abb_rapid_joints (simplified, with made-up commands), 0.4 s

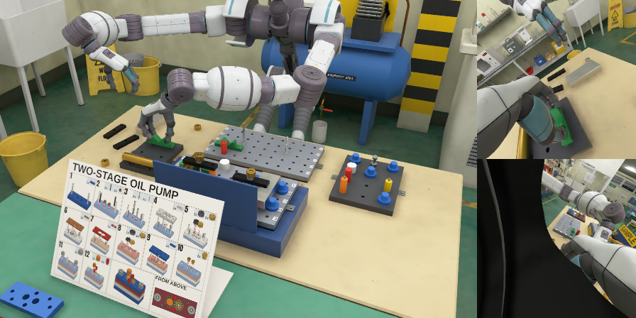R joints 115 69 -63 85 123 -100 -62, 671 -461 155, -15 0 -99, 4 100 0, 74, tips 22 11 154, 34 105 155, 9 105 155. L joints 118 6 -74 64 99 -70 -39, 816 -236 63, 0 0 -100, 6 100 0, 45, tips 22 -26 153, 34 -91 154, 9 -91 154. Torso joints 288. Base. Camera 2013 506 877, -78 -29 -55, -35 94 -1
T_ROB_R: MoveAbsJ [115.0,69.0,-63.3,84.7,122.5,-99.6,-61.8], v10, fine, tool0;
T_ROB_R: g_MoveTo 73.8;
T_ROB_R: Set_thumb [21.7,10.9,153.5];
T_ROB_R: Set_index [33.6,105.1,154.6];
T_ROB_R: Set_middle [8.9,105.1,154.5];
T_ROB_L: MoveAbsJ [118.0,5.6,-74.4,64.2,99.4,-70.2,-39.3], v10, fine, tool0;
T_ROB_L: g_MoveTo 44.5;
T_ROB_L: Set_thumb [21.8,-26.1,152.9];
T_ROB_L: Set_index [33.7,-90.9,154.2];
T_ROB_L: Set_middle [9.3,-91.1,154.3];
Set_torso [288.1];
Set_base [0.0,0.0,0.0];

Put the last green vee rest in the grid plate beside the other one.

T_ROB_R: MoveAbsJ [114.9,69.0,-63.3,84.8,122.5,-99.5,-61.7], v10, fine, tool0;
T_ROB_R: g_MoveTo 74.0;
T_ROB_R: Set_thumb [21.6,10.4,153.5];
T_ROB_R: Set_index [33.6,105.6,154.6];
T_ROB_R: Set_middle [8.8,105.3,154.5];
T_ROB_L: MoveAbsJ [122.1,6.7,-72.6,65.9,101.4,-73.6,-36.8], v200, fine, tool0;
T_ROB_L: g_MoveTo 29.5;
T_ROB_L: Set_thumb [22.7,-43.9,149.1];
T_ROB_L: Set_index [32.7,-81.3,152.4];
T_ROB_L: Set_middle [9.0,-80.6,151.3];
Set_base [0.0,0.2,0.0];
